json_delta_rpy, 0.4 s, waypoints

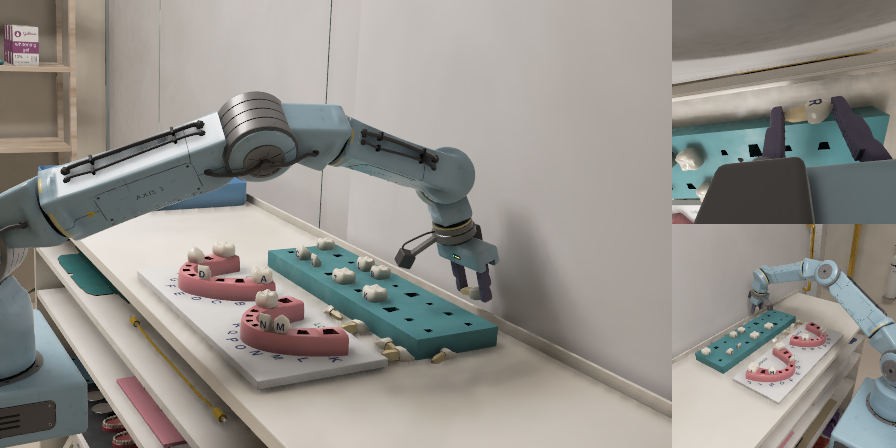R 783 -157 61, 34 2 -94, 5 -100 -1, 47. Base. Camera -87 -1200 471, 50 84 -23, 87 -50 6

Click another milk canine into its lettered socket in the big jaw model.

{"arm": {"position": {"x": -65.8, "y": 1.4, "z": 0.0}, "rotation": {"roll": -0.7, "pitch": 5.1, "yaw": -23.6}, "grip": 0.53}}
